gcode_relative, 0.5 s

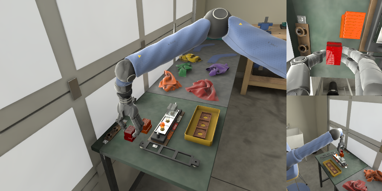R 870 11 846, -1 0 -100, -99 -11 1, 40, tips 0 -34 177, 15 29 178, -15 29 179. Base. Camera 373 521 1465, 52 -68 -51, -82 -57 -9

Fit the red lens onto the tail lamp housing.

G91 G1 X-14.5 Y-20.2 Z59.4 A0.0 B0.0 C0.0 S23.3
M100 (thumb) 0.0 11.2 -3.4
M100 (index) 0.0 -8.9 -2.9
M100 (middle) 0.0 -9.8 -2.7
